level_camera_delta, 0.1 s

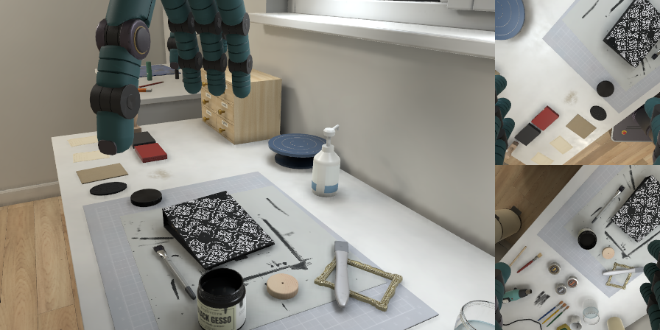R -80 112 469, 0 100 0, 32 0 95, 202, tips 0 -119 232, 37 116 235, 0 116 235, -37 116 235. L -100 122 956, 0 100 0, -32 0 -95, 202, tips 0 119 232, 37 -117 234, 0 -117 234, -37 -117 234. Camera 465, 0 39 92, 100 0 0

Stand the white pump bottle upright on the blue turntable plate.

R500500500 L506508498500498495488t500488500i500512500m500512500r500512500
